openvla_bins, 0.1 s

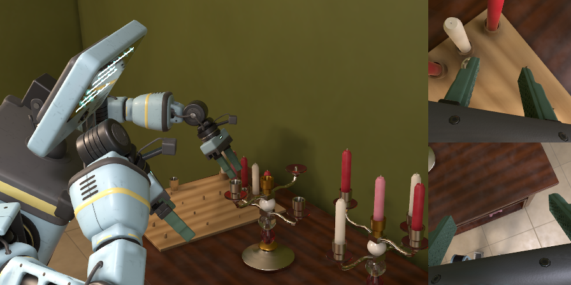R -69 142 1213, 57 67 48, 34 33 -88, 110. L 62 83 1957, 56 82 11, -37 37 -85, 47. Base. Camera 928, -4 -93 -37

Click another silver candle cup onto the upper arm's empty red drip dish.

128 128 128 128 128 128 255 133 134 139 127 122 124 109 128 128 128
